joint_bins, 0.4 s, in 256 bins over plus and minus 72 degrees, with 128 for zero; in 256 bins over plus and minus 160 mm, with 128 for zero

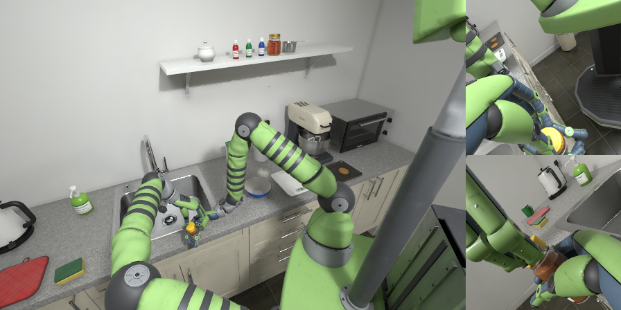R joints -9 52 -21 125 -60 -67 80, 554 -31 81, -8 93 -37, 100 8 -3, 8, tips 15 35 148, 23 63 143, 6 53 143. L joints 7 69 59 77 -39 81 -85, 580 -53 155, 6 7 -100, 78 62 9, 32, tips 14 -18 147, 23 -64 143, 6 -66 144. Torso joints 580. Camera 169 400 851, 34 -77 -54, -93 -38 -5

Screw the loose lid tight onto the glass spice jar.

128 128 128 128 128 128 128 0 128 128 128 128 128 128 128 128 128 120 134 129 117 124 152 95 36 128 128 128 128 128 128 128 128 128 128
